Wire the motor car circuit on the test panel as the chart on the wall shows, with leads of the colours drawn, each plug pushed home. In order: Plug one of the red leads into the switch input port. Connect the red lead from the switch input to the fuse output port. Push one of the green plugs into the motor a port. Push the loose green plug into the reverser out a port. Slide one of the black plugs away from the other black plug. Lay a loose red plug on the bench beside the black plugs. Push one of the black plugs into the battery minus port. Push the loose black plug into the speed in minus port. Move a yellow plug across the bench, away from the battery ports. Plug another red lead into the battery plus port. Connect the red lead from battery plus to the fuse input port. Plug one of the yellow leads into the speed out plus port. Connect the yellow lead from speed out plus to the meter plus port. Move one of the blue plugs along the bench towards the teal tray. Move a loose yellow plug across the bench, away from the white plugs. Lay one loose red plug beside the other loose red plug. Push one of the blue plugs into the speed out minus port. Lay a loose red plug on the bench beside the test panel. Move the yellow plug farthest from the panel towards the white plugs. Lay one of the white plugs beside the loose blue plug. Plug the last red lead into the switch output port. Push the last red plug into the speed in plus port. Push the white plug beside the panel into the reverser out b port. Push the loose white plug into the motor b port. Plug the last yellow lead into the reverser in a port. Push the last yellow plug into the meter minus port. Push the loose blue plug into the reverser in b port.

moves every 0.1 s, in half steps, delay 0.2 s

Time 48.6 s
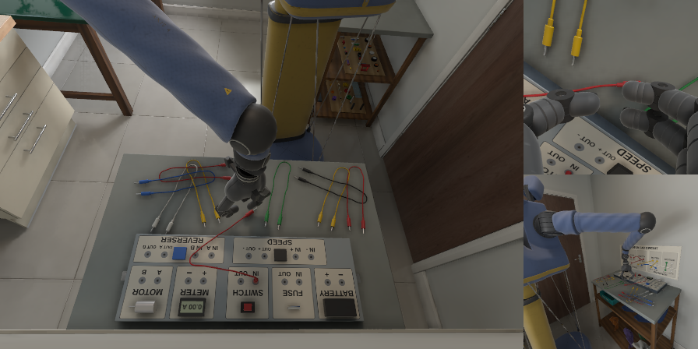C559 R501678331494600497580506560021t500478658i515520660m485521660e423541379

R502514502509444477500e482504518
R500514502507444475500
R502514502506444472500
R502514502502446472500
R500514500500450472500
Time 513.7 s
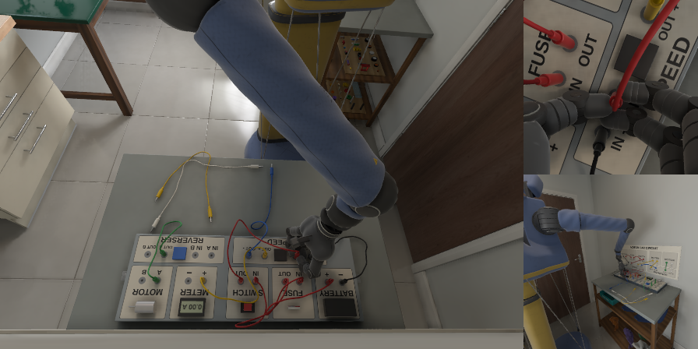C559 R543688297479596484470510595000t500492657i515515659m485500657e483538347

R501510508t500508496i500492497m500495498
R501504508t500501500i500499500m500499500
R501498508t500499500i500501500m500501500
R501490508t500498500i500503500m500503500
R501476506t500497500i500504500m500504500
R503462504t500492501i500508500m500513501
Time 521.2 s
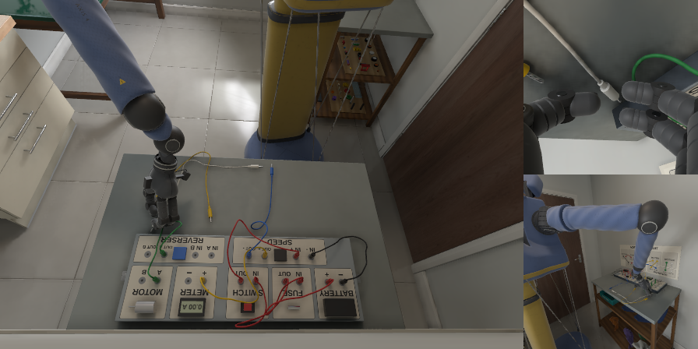C559 R438692325476583449563474427020t500478658i515520660m485520660e392542420

R497504496
R496506498
R498506500
R498506500
R502496502
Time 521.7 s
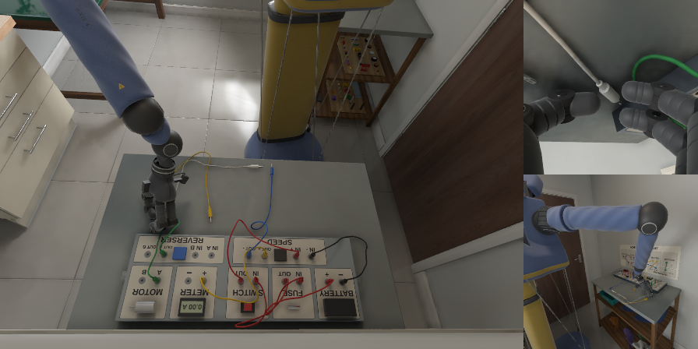C559 R437694323476583449563474427020t500478658i515520660m485520660e393543419

Rt500499501
hold
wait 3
Rt500503500i500497500m500497500
Rt500505500i500495500m500495500
R500498502t500505500i500495500m500495500
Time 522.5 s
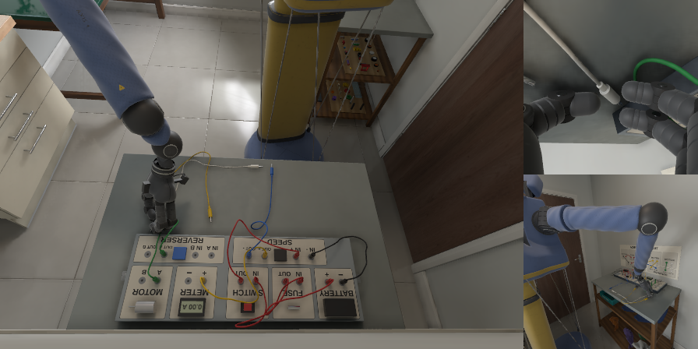C559 R436695323476583450563474427020t500478659i515520660m485520660e393543418

Rt500504500i500495500m500495500
Rt500503500i500495500m500495500
Rt500503500i500495500m500495500
Rt500504500i500495500m500495500
Rt500499500i500498500m500495500
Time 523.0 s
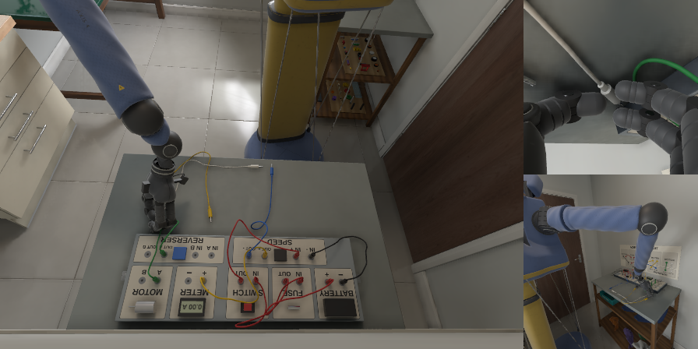C559 R436695323476583449563474427006t500485659i515513660m485513660e393543419

Ri500500499m500495500
Rm500495500
R502498502t500501499i500499499m500499499
Rt500505498i500496499m500498498
Rt500509496i500493497m500496497
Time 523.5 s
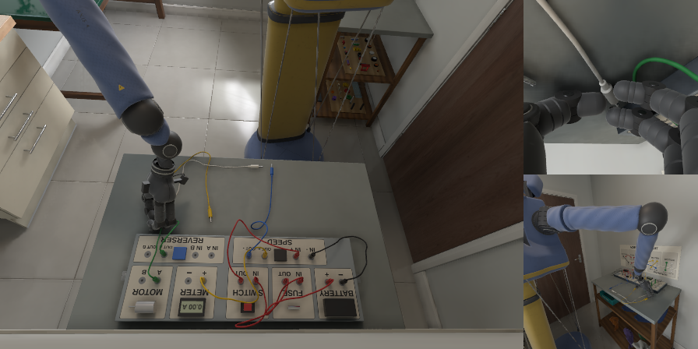C559 R436695323476583449563473427002t500484659i515512660m485505660e393543419

Rt500509495i500492497m500495497
R502496502500498500500
R499496510500490500500t500505497i500494498m500499500
R494494517500480500500t500504498m500501501
R491494523500474500500t500505498m500500501
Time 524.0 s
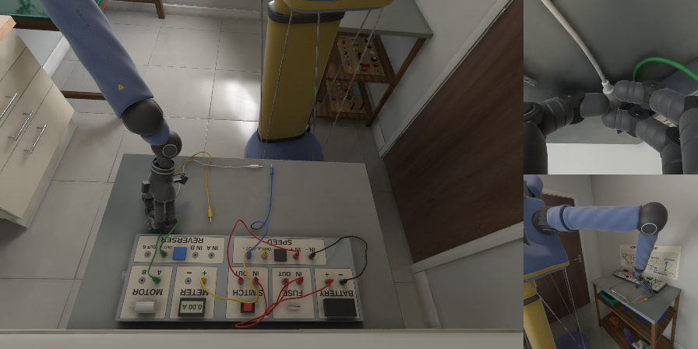C559 R436695323477583449564473428000t500487658i515512660m485502657e393543419

R493494523498474500500
R496494516498482500500
Rt500504497
R502498502
hold
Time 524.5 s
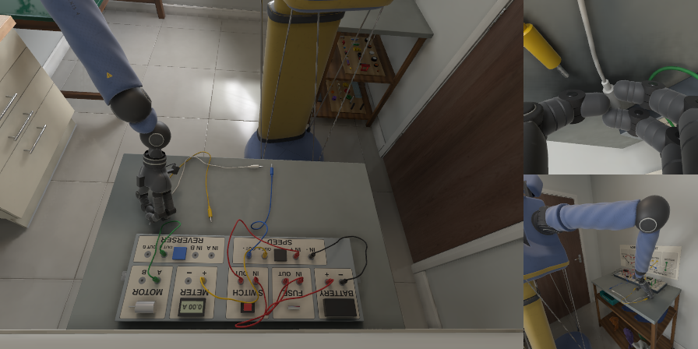C559 R435694328487583446577474441000t500488659i515512661m485502658e388540428

R502496502
hold
hold
R501496504
hold
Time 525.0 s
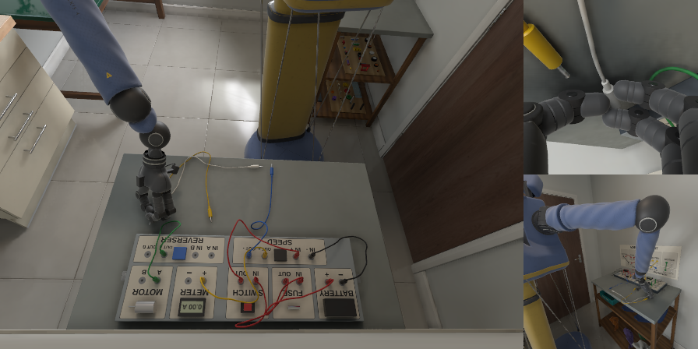C559 R434694328487583446577474442000t500487659i515512661m485502658e388540429

hold
R502470498501502494500
R501444496502506486500
R499430494505512474500
R501430494509516461500t500505497i500493497m500499499
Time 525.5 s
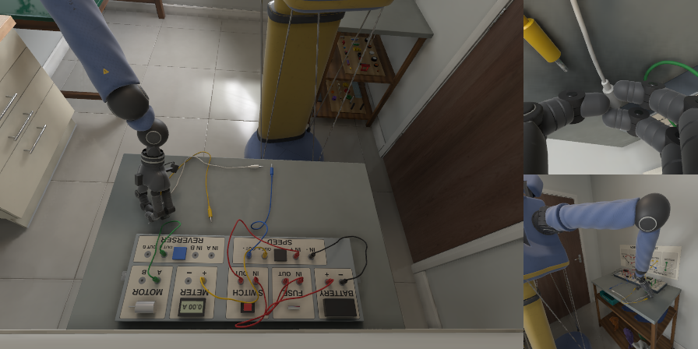C559 R435691328489583446575471441000t500487659i515512661m485502658e387540430

R499430490514520455500t500506496
R499432490516524452500t500507495i500492496m500498498
R502434484518524452500t500508495i500491495m500497498
R500438482522522452500t500509494i500490495
R501442476526524453500t500508495
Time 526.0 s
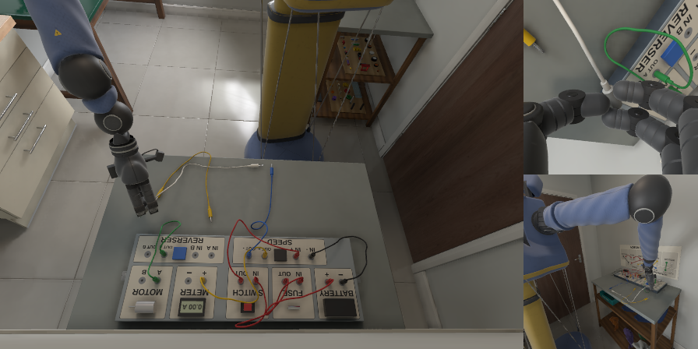C559 R435673325513588455548455425000t500488658i515511660m485502657e382533443

R502448470528524455500t500508495m500497498
R505456460530522455500
R508466453532522458500
R509478445535522460500e534508410
R510488441537522462500e544510393
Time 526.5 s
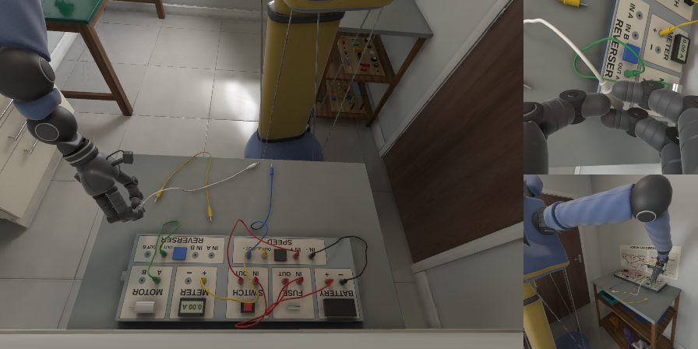C559 R436659317543586471511464408000t500489658i515511660m485501657e383532441

R510494437537520464500e553520384
R512504441539518465500e564532377
R510510441538516471500
R509514445535512476500
R512528455529510482500
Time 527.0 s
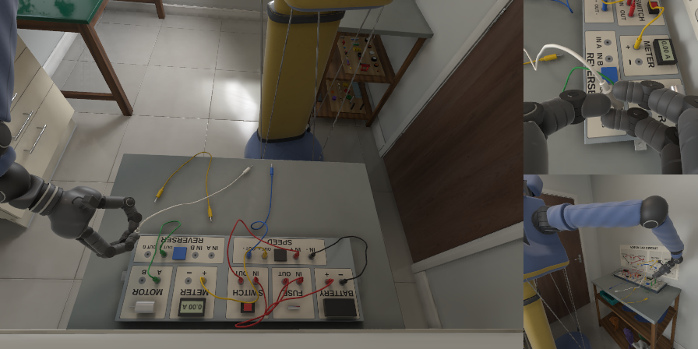C559 R439658302565575489487496401000t500489658i515511660m485501657e395536414

R510544467520508486500
R506552483511504491500
R505550495
R502532500
R499510504t500507496i500492496m500498499
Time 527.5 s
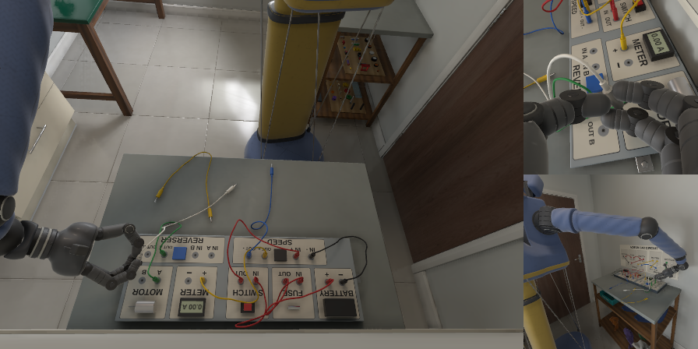C559 R441670290577564500481524405000t500489658i515511660m485501657e415549389

R503498504500500502500t500504498i500494497m500500501
Rt500503498m500501501
Ri500494498
R502496502t500504498i500494497
Rt500506497i500493496m500499499
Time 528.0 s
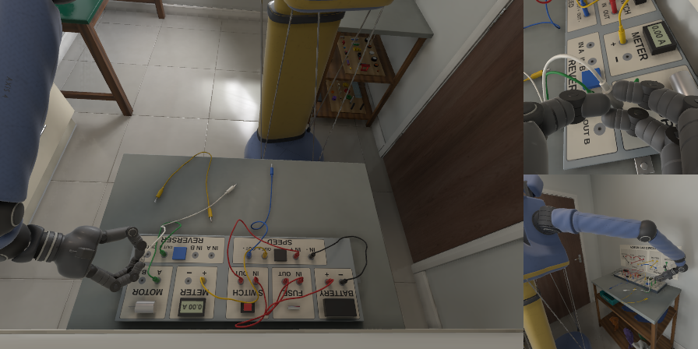C559 R441673290577564501481523405000t500488658i515511660m485502658e418553386

R502504518m500498499
R501512538
R500518550t500504497i500493497m500499500
R500522550t500503498i500494497m500500501
R501524538
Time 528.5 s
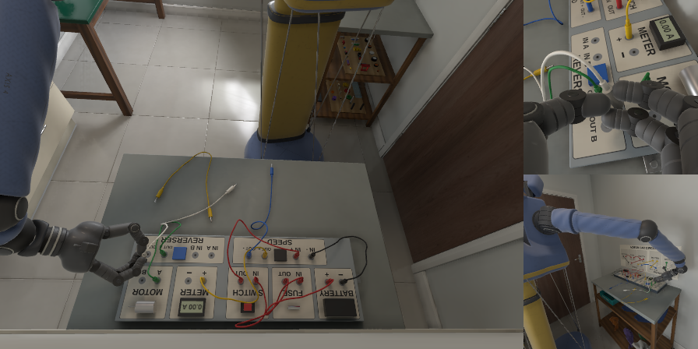C559 R441675295576565500481523405000t500488658i515511661m485501658e415553390

R501526520t500504498e506522499
R503516508t500505497m500499499e511518489
R501504504t500506497i500493496
hold
Rt500504498i500494497
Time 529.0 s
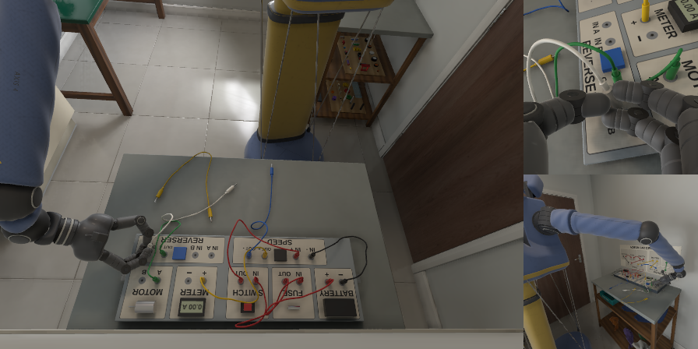C559 R441682301577564501481523405000t500488658i515511661m485501658e411555395

Rt500503498m500500501
hold
hold
Rt500504498m500500499
Rt500505497i500493496m500499499
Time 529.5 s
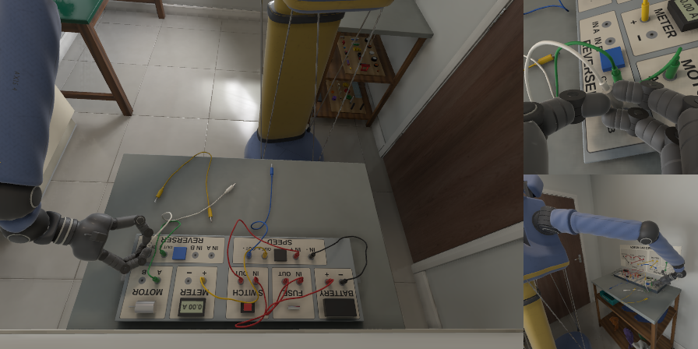C559 R440682301576564500481523405000t500488659i515511661m485502658e411555395

Rt500506497i500492496
Rt500503498i500494497m500500501
R501500504
R501504504
R504504502t500505497m500499499
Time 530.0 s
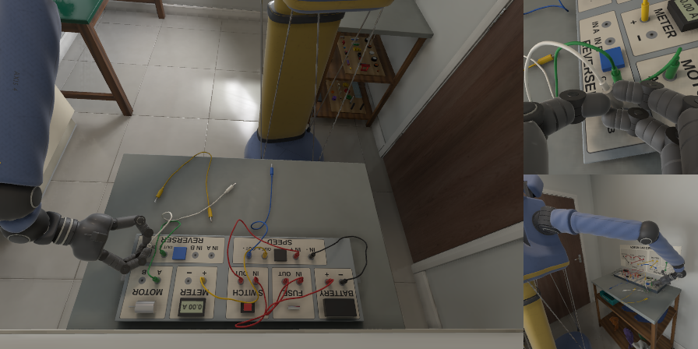C559 R440682301576564500481523405000t500488659i515511661m485502658e411555395

R504502502i500493496
R504502502t500506497i500492496m500498499
Rt500505497i500493496m500499499
R503500504t500503498i500494497m500501500
R503502504
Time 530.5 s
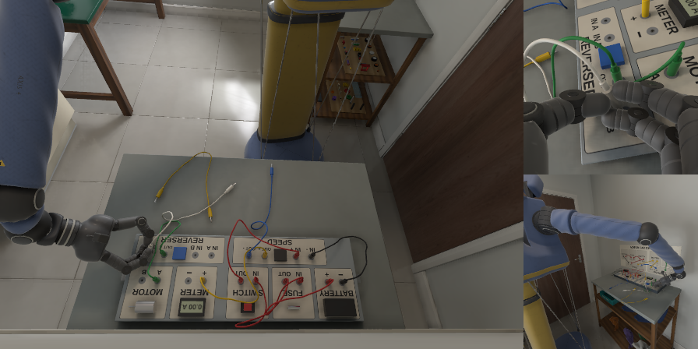C559 R441684301577564500481523405000t500488659i515511661m485501658e412557395

R504502502t500504498m500500501
R504502502t500505497i500493496m500499500
Rt500506497i500492496m500498500
R502494502t500507496
R501494504i500491495m500498499
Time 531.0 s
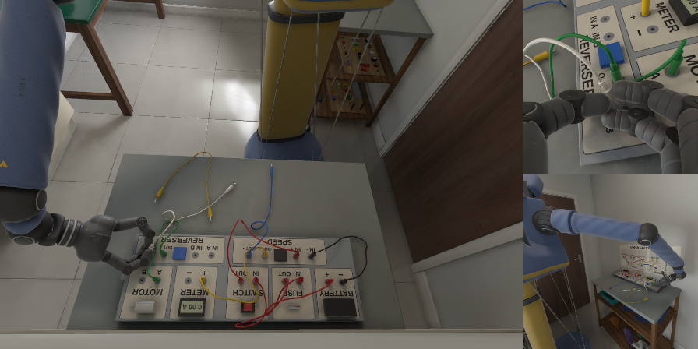C559 R441685301576564500481523405000t500488659i515510661m485501657e412558394

Rt500508496m500497499
hold
Ri500490495
hold
Rt500506496i500491495m500498499
R504500502500502500500
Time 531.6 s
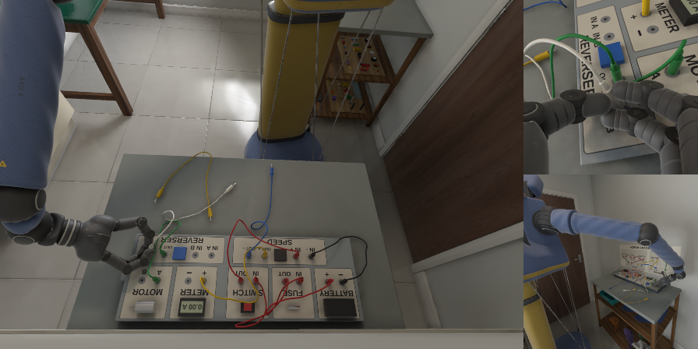C559 R441684301576564500481523405000t500489659i515511661m485501658e412557395

R502504502502504502500
R500502502503504508500
R498500500504504517500t500508495i500491495
R496500499504504519500t500509495i500491495m500497499
R492500499503506521500t500510494i500490494m500496498
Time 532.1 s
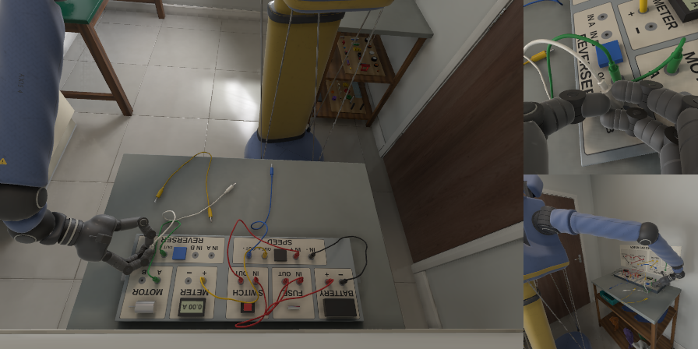C559 R441685301574568499478524405000t500488659i515510661m485500658e411557395

R490500501505506521500t500510495
R490500501505506521500m500497498
R490500499505504523500
R488500500505504523500
R488500500505506521500
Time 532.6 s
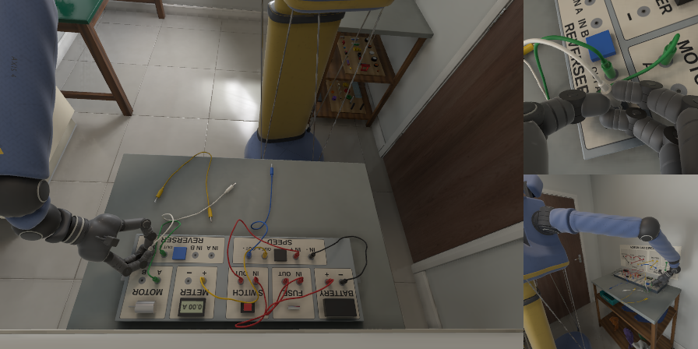C559 R440685300560580499469522408000t500488659i515510661m485500658e409551397

R488500502503506521500
R490500503502504514500
hold
hold
hold
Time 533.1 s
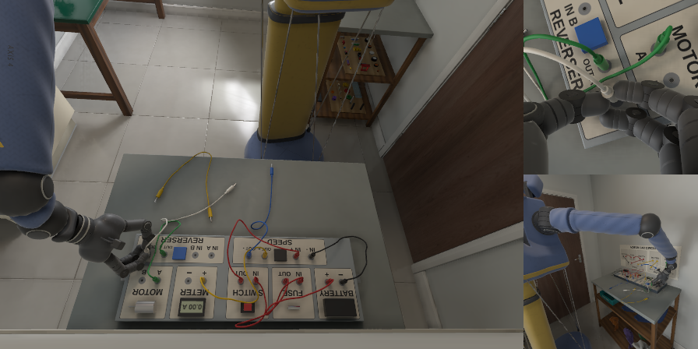C559 R438684299548588499463520409000t500488659i515511661m485500658e408548396

hold
hold
R496500503t500512492i500486493m500496497
R492502503502498502500t500517488i500482489m500492494
R492506503501498506500t500518487m500491494
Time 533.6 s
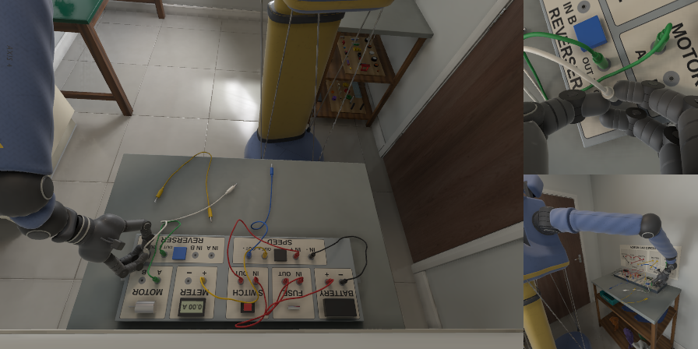C559 R438685299547588500462520409000t500488659i515512661m485500658e408547396

R496510503498498512500i500481489
R498514504498496518500t500518488
R498512504497494520500
R498514504499494522500
R498518504499494522500
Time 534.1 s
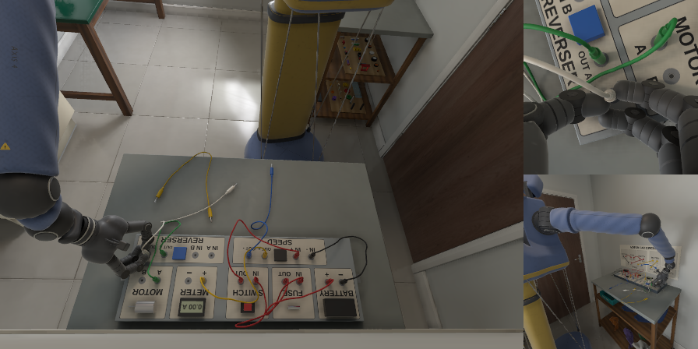C559 R437686299539592500464516408000t500488659i515512661m485498657e409547395

R498520502500496518500
R496518503500498512500
R496516503
hold
hold
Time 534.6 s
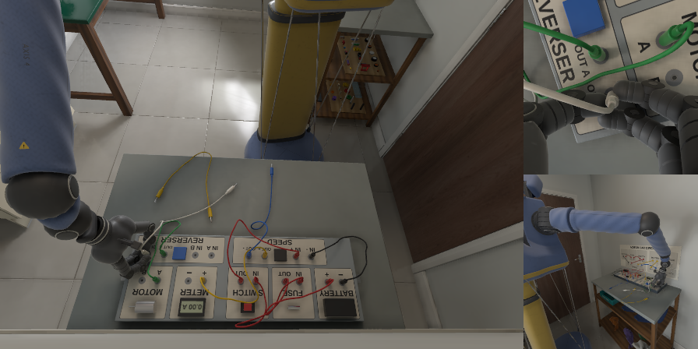C559 R437688299526596500466509407000t500488658i515512661m485498657e410546393

hold
R494506501t500513492i500487493m500495496
R494502501t500505498i500495498m500498499
R496494503501500508500t500499500i500501500m500501500
R498482504500502516500t500498500i500502500m500502500
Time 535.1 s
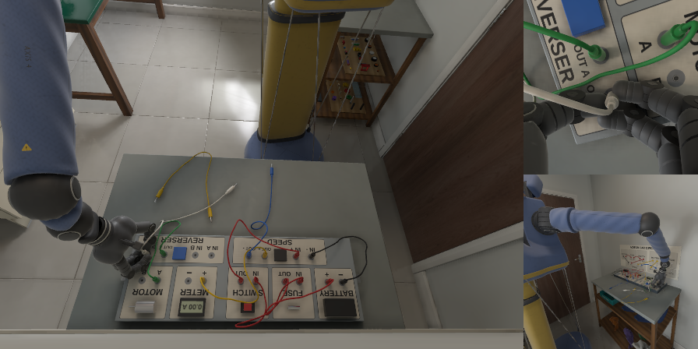C559 R437689299526597500466510407000t500488658i515511661m485497656e410546393

R499474504500502518500t500497500i500503500m500503500e506480489
R503470504500500518500t500497500i500504499m500505500
R505472507502500518500t500491500i500509499m500513501
R505476507502500516500t500493500i500507499m500518503
R506478503502500516500t500497500i500504500m500515503
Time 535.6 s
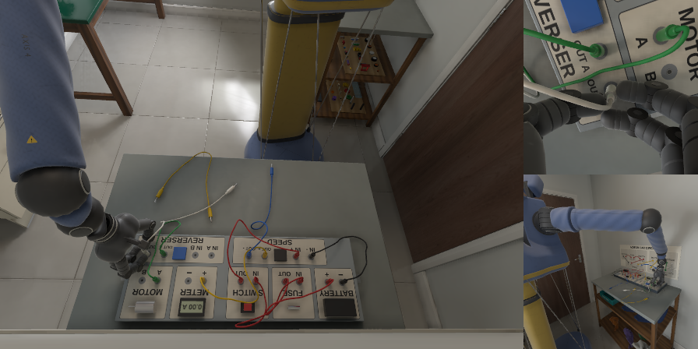C559 R436684299512599500464504407003t500483658i515515661m485502656e410541393

R504480502500502516500m500510502
R504486502500502512500
hold
hold
hold
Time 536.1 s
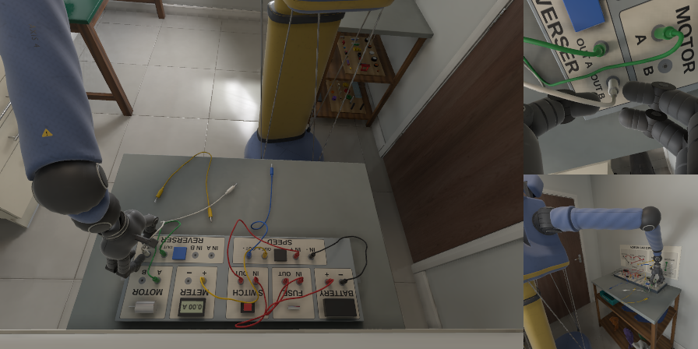C559 R437680299500600500463500407020t500478658i515521660m485520660e411538391

hold
R502496502
R500496502t500506500i500495499m500495500
R498498500
R498500500t500505500i500495500
R500498500t500503500i500495500m500495500
Rt500502500i500495500
Rt500503500i500495500m500495500
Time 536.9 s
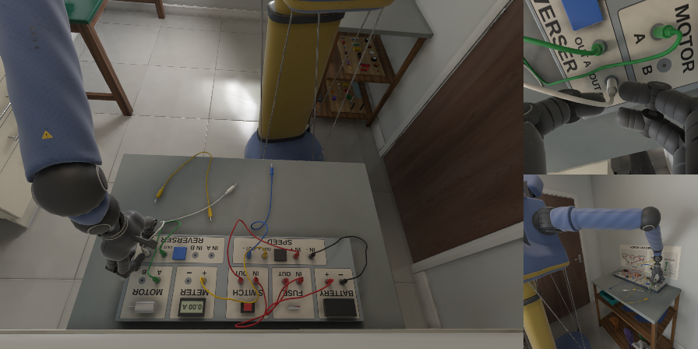C559 R436681299499600501463500407010t500484658i515516660m485516660e412538390

Rt500503500i500495500m500495500
Rt500504500i500495500m500495500
Rt500504500i500496500m500496500
Rt500501499i500498499m500499499
Rt500505497i500495497m500497498
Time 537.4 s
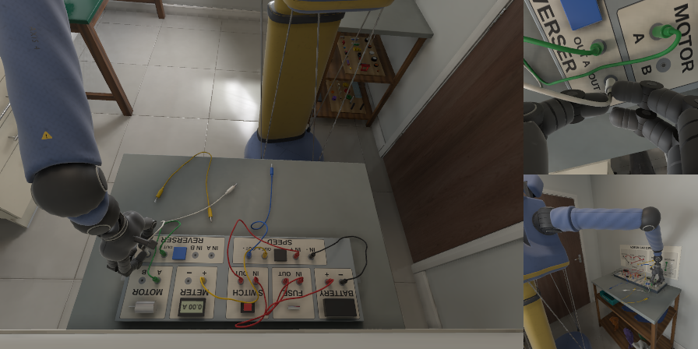C559 R436681299499600501463500407000t500488659i515510660m485510660e412538390

R502500502t500509494i500491495m500494496
R502506502t500510494m500493497
R502510502i500490495
R499512504
R499512504
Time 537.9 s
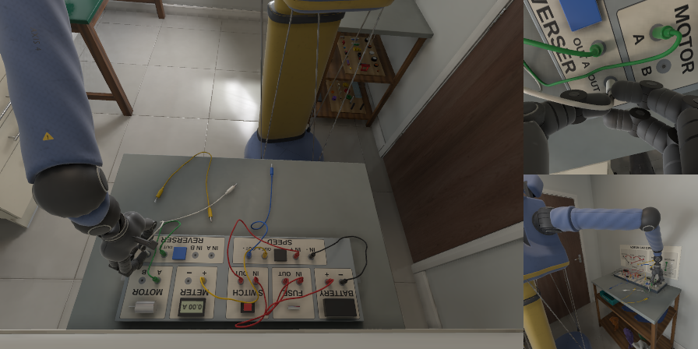C559 R436681299500600501463500407000t500489658i515510661m485503657e412539390

R500512502
R500512502
R499514504
R499516504
R499516504
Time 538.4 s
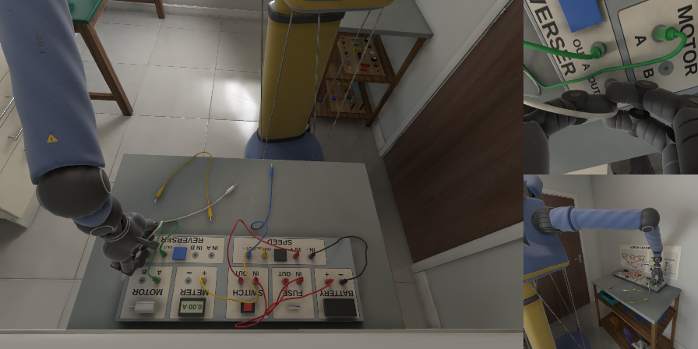C559 R437683299500600500463500407000t500491656i515504657m485502657e413540389

R499516506
hold
R499516506
R499516504
hold
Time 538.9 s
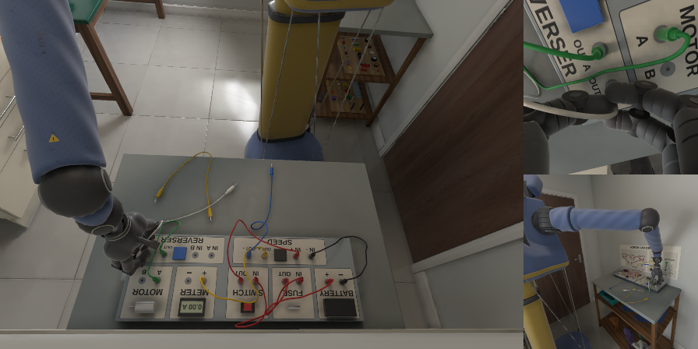C559 R437683299500600500463500407000t500492655i515504656m485502657e413540390

hold
R499512504t500503500i500500502m500501501
R498506504t500491503i500512504m500514503
R498500504t500479506i500527506m500522504
R499492506500500500500t500473506i500526506m500525504
R501478506t500476504i500523504m500521502
R505460505t500489501i500513501
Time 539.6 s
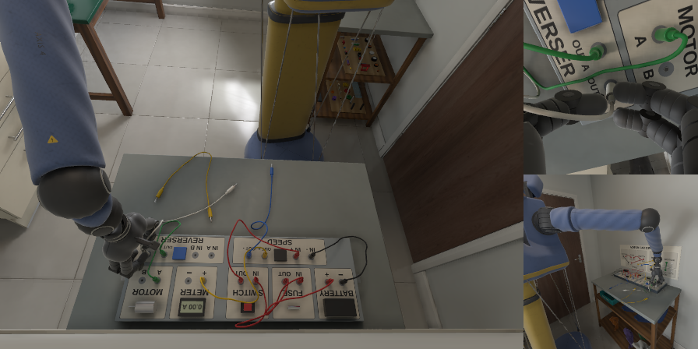C559 R436683299500600500463500407017t500479658i515519660m485518660e412540390

R510450503i500507500m500507500
R514446500
R517442494
R519438494
R521436493
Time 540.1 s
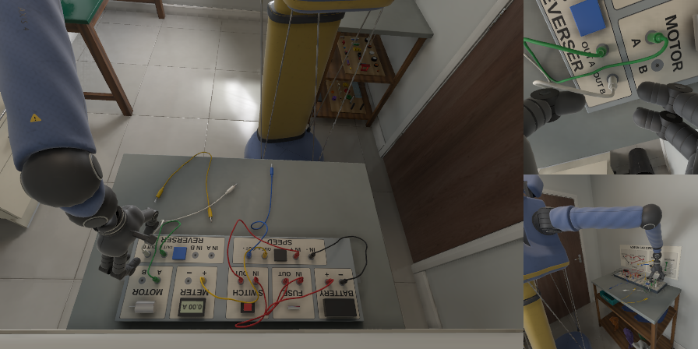C559 R438672299500600500463500407050t500463661i515536661m485535661e410536393

R519436494t500500499
R519440496
R514448498e508476487
R508468499
hold
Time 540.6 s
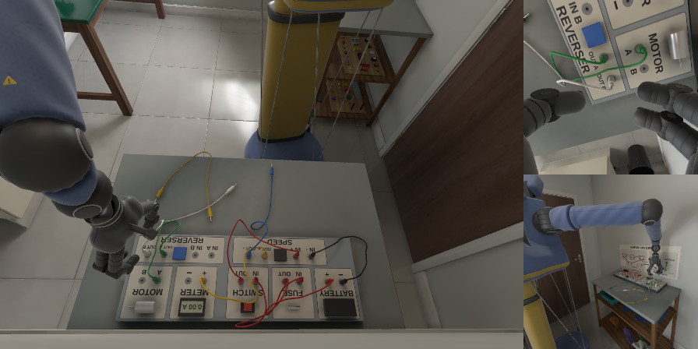C559 R443656297500600500463500407050t500463660i515536661m485535661e409531393

hold
hold
hold
R503496504
R503498504
hold
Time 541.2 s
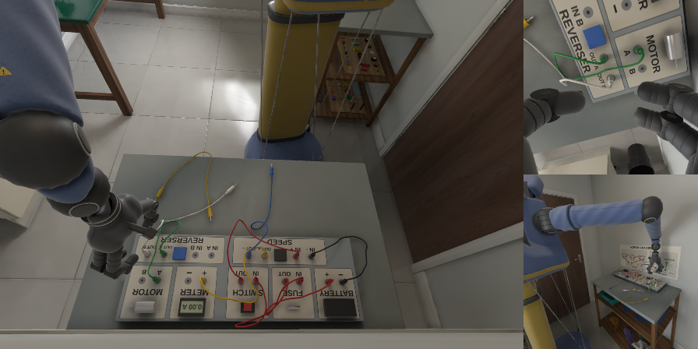C559 R443654296500600500463500407050t500463660i515536661m485535661e409528393

hold
hold
R521498527500498500500t500509499i500491499m500492499
R540500550500492500500t500512499i500488499m500488499
R540500552502474498500i500489499
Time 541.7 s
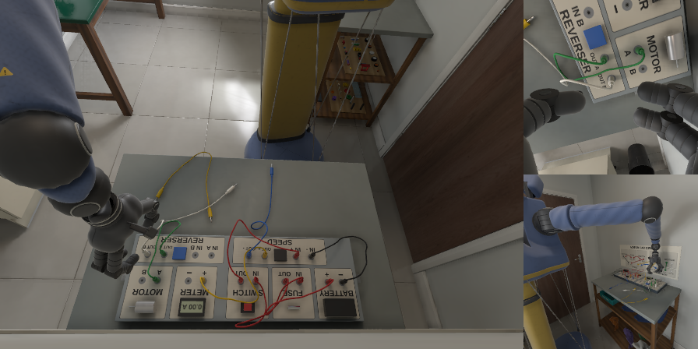C559 R444654297500600500463500407050t500463660i515536661m485535661e409528393

R535500545503456494500m500494499
R531500540503444492500t500503500i500495500m500495500e493494505
R529500540503440492500m500496500
R530498536503440492500t500502500
R528500534503440492500t500499499i500498499m500499499
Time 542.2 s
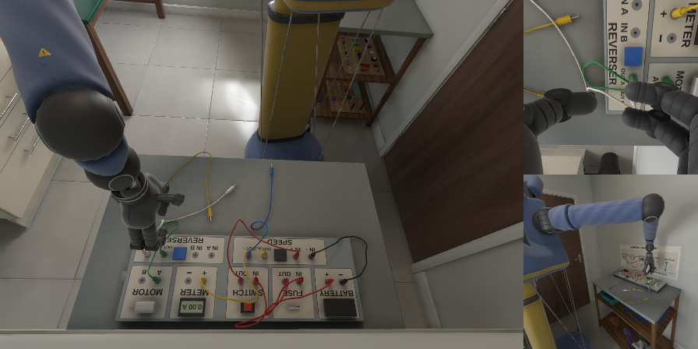C559 R453655309502600502493502400026t500475659i515523660m485523660e405528398

R528500534501440492500t500503498i500496498m500497498
R526500534501440492500t500500499i500499499m500499499
R524498533501440490500t500503499i500498499m500498499
R524498531499442490500t500501501i500502501m500501501
R524500531499440490500e500492500
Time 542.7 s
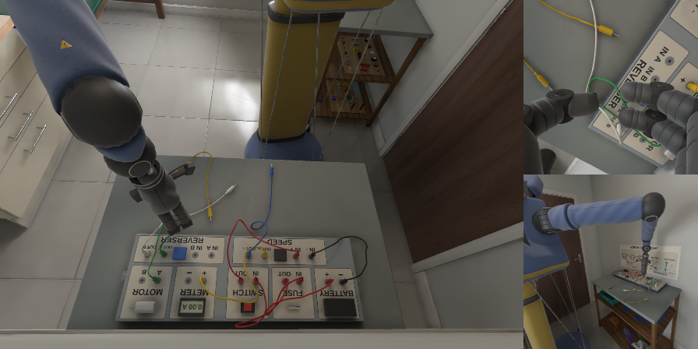C559 R460656318506600506550502413019t500477658i515519659m485519659e403528400

R522500529499440490500e502490498
R524498529497440490500e498498502
R522500531497442490500e498504504
R522500529498442488500m500501500e502498500
R522504529498440488500e500504498
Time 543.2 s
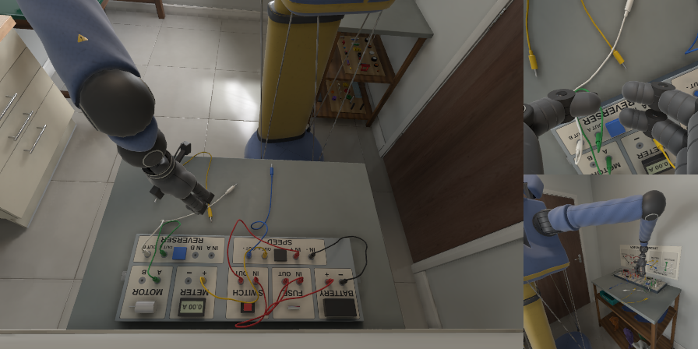C559 R467656327512599510591493460020t500478658i515520660m485520660e402527402

R522500529496440487500e498502502
R522500529494442487500e498498502
R522502529494442485500
R522504529494442485500
R522504531494442485500
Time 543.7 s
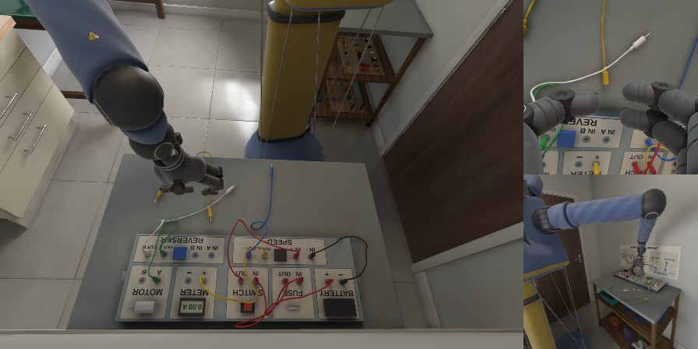C559 R472657334516598513598483510020t500478658i515520660m485521660e401526403

R522502529492442485500
R522506529492442485500
R522508529492442485500e502498496
R522512529490442485500e502498496
R523514527490442483500e500506498
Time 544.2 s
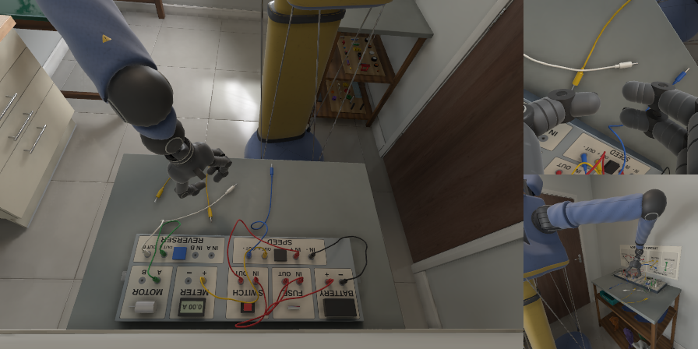C559 R478660341521596517574473562020t500478658i515520660m485521660e401527404

R519520527490444483500e507506495
R519528525490444483500
R516532520488444482500
R512540518488444482500
R508542513486444480500
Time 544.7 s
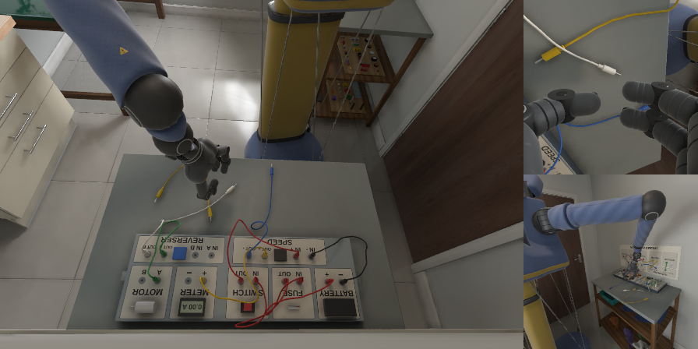C559 R484666349526594522519473594020t500478658i515520660m485521660e402527402

R507548509486450482500
R507556511491466489500e519518476
R507566511495482493500
R505562507
R501552506498500500500e507542495
